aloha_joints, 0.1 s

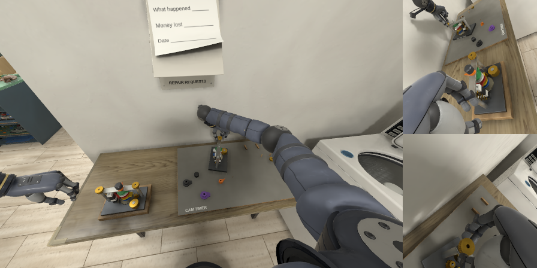R joints 73 31 -77 65 43 -105 118, 640 -333 986, 0 0 -100, 1 -100 0, 20, tips 15 29 124, 24 64 125, 7 65 125, -10 43 56, -22 42 51. L joints 76 74 -82 94 123 -65 -68, 483 330 1043, 1 -7 -100, -20 98 -7, 18, tips 15 -30 124, 24 -63 126, 6 -63 125, -10 -40 66, -21 -39 60. Torso joints 788. Base. Camera 130 -29 1508, 71 -27 -65, -35 -94 0
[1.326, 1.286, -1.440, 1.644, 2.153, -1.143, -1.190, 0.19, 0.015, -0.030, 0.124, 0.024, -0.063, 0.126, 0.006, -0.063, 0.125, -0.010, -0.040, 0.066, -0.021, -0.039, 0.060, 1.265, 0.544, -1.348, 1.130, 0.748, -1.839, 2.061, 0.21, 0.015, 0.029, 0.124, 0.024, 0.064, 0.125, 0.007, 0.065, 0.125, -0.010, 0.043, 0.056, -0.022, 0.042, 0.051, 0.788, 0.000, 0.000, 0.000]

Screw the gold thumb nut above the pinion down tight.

[1.325, 1.287, -1.440, 1.643, 2.155, -1.143, -1.193, 0.19, 0.015, -0.030, 0.125, 0.024, -0.064, 0.126, 0.006, -0.064, 0.125, -0.010, -0.040, 0.066, -0.021, -0.039, 0.060, 1.268, 0.535, -1.346, 1.118, 0.752, -1.849, 2.060, 0.06, 0.019, 0.042, 0.120, 0.023, 0.057, 0.123, 0.006, 0.058, 0.122, -0.010, 0.043, 0.055, -0.021, 0.041, 0.052, 0.788, 0.000, 0.000, 0.001]
